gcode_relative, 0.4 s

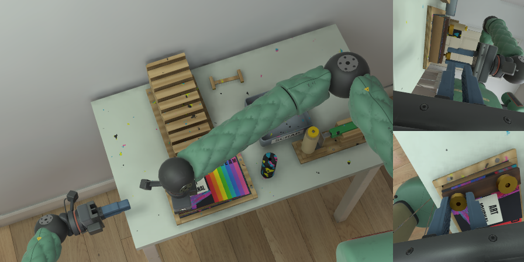R 499 311 68, 0 0 -100, 99 -11 0, 25. L 531 460 83, 3 -100 0, 0 0 100, 12. Base. Camera -30 371 1708, 40 -9 -91, -30 -95 -4

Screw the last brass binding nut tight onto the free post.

T1 G91 G1 X-0.3 Y0.1 Z-4.2 A-0.1 B-0.1 C-35.0 S0.5
